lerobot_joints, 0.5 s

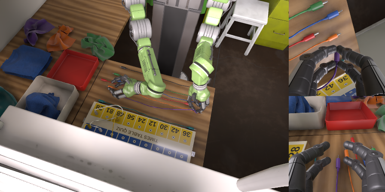R joints -31 -7 65 25 61 153 -40, 451 -193 75, -3 -88 -47, -100 3 0, 26, tips 18 -21 147, 18 21 147, -18 21 146, -18 -21 147. L joints -1 -38 71 80 120 129 15, 436 247 84, 17 22 -96, 40 87 27, 0, tips 18 5 146, 18 -7 147, -18 -9 147, -18 9 147. Torso joints 667. Base. Camera 911 99 942, -46 -13 -88, -30 95 2
{"right_j1.pos": -30.9, "right_j2.pos": -6.8, "right_j3.pos": 64.9, "right_j4.pos": 24.7, "right_j5.pos": 61.1, "right_j6.pos": 152.6, "right_j7.pos": -40.5, "right_grip.pos": 21, "right_thumb_x.pos": 18.3, "right_thumb_y.pos": -20.9, "right_thumb_z.pos": 146.6, "right_index_x.pos": 18.4, "right_index_y.pos": 21.1, "right_index_z.pos": 146.9, "right_middle_x.pos": -18.4, "right_middle_y.pos": 20.9, "right_middle_z.pos": 146.5, "right_ring_x.pos": -18.4, "right_ring_y.pos": -21.1, "right_ring_z.pos": 146.7, "left_j1.pos": -1.4, "left_j2.pos": -38.5, "left_j3.pos": 71.3, "left_j4.pos": 80.3, "left_j5.pos": 119.9, "left_j6.pos": 129.3, "left_j7.pos": 15.3, "left_grip.pos": 0, "left_thumb_x.pos": 18.3, "left_thumb_y.pos": 5.2, "left_thumb_z.pos": 146.3, "left_index_x.pos": 18.4, "left_index_y.pos": -7.3, "left_index_z.pos": 146.6, "left_middle_x.pos": -18.4, "left_middle_y.pos": -9.0, "left_middle_z.pos": 147.1, "left_ring_x.pos": -18.4, "left_ring_y.pos": 9.1, "left_ring_z.pos": 147.2, "t1.pos": 667.1, "forward.pos": 0.0, "left.pos": 0.0, "turn_left.pos": 0.0}

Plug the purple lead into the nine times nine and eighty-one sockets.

{"right_j1.pos": -30.8, "right_j2.pos": -1.8, "right_j3.pos": 55.8, "right_j4.pos": 25.4, "right_j5.pos": 64.8, "right_j6.pos": 151.1, "right_j7.pos": -35.2, "right_grip.pos": 6, "right_thumb_x.pos": 18.3, "right_thumb_y.pos": -11.3, "right_thumb_z.pos": 144.6, "right_index_x.pos": 18.4, "right_index_y.pos": 8.4, "right_index_z.pos": 144.0, "right_middle_x.pos": -18.4, "right_middle_y.pos": 9.8, "right_middle_z.pos": 143.5, "right_ring_x.pos": -18.4, "right_ring_y.pos": -9.0, "right_ring_z.pos": 143.8, "left_j1.pos": -1.3, "left_j2.pos": -38.5, "left_j3.pos": 71.3, "left_j4.pos": 80.3, "left_j5.pos": 119.9, "left_j6.pos": 129.4, "left_j7.pos": 15.3, "left_grip.pos": 0, "left_thumb_x.pos": 18.3, "left_thumb_y.pos": 1.5, "left_thumb_z.pos": 144.7, "left_index_x.pos": 18.4, "left_index_y.pos": -2.2, "left_index_z.pos": 144.7, "left_middle_x.pos": -18.4, "left_middle_y.pos": -3.0, "left_middle_z.pos": 144.8, "left_ring_x.pos": -18.4, "left_ring_y.pos": 3.1, "left_ring_z.pos": 144.9, "t1.pos": 667.1, "forward.pos": -0.2, "left.pos": 0.0, "turn_left.pos": 0.0}
